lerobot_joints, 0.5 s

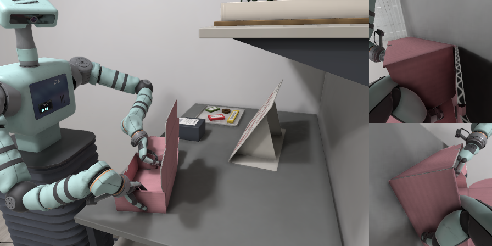R joints 28 14 4 93 83 -104 -59, 525 -185 21, 49 2 -87, -6 100 -2, 4, tips 9 31 102, 16 47 103, 4 48 104. L joints 61 44 -81 113 18 -56 22, 489 38 37, 80 12 -59, -9 99 9, 0, tips 13 -27 103, 17 -36 103, 4 -35 104. Torso joints 276. Base. Camera 842 -782 578, -26 88 -39, 96 27 -3
{"right_j1.pos": 27.6, "right_j2.pos": 14.1, "right_j3.pos": 4.3, "right_j4.pos": 93.1, "right_j5.pos": 82.6, "right_j6.pos": -104.5, "right_j7.pos": -59.1, "right_grip.pos": 5, "right_thumb_x.pos": 8.5, "right_thumb_y.pos": 31.0, "right_thumb_z.pos": 102.4, "right_index_x.pos": 16.4, "right_index_y.pos": 46.6, "right_index_z.pos": 103.3, "right_middle_x.pos": 3.7, "right_middle_y.pos": 48.3, "right_middle_z.pos": 103.5, "left_j1.pos": 61.2, "left_j2.pos": 44.1, "left_j3.pos": -81.3, "left_j4.pos": 112.6, "left_j5.pos": 18.1, "left_j6.pos": -55.5, "left_j7.pos": 21.8, "left_grip.pos": 0, "left_thumb_x.pos": 13.2, "left_thumb_y.pos": -26.6, "left_thumb_z.pos": 102.9, "left_index_x.pos": 17.4, "left_index_y.pos": -36.4, "left_index_z.pos": 103.3, "left_middle_x.pos": 3.8, "left_middle_y.pos": -34.8, "left_middle_z.pos": 103.8, "t1.pos": 276.3, "forward.pos": 0.0, "left.pos": 0.0, "turn_left.pos": 0.0}

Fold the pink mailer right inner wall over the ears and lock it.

{"right_j1.pos": 27.2, "right_j2.pos": 13.1, "right_j3.pos": 5.7, "right_j4.pos": 93.2, "right_j5.pos": 82.7, "right_j6.pos": -104.4, "right_j7.pos": -61.5, "right_grip.pos": 12, "right_thumb_x.pos": 8.5, "right_thumb_y.pos": 27.1, "right_thumb_z.pos": 102.6, "right_index_x.pos": 17.2, "right_index_y.pos": 49.9, "right_index_z.pos": 103.6, "right_middle_x.pos": 3.6, "right_middle_y.pos": 50.9, "right_middle_z.pos": 104.1, "left_j1.pos": 61.1, "left_j2.pos": 44.2, "left_j3.pos": -81.3, "left_j4.pos": 112.5, "left_j5.pos": 17.3, "left_j6.pos": -54.9, "left_j7.pos": 21.5, "left_grip.pos": 0, "left_thumb_x.pos": 13.1, "left_thumb_y.pos": -57.3, "left_thumb_z.pos": 87.0, "left_index_x.pos": 14.3, "left_index_y.pos": -18.1, "left_index_z.pos": 91.2, "left_middle_x.pos": 5.7, "left_middle_y.pos": -20.6, "left_middle_z.pos": 92.5, "t1.pos": 275.9, "forward.pos": -0.1, "left.pos": 0.1, "turn_left.pos": 0.0}
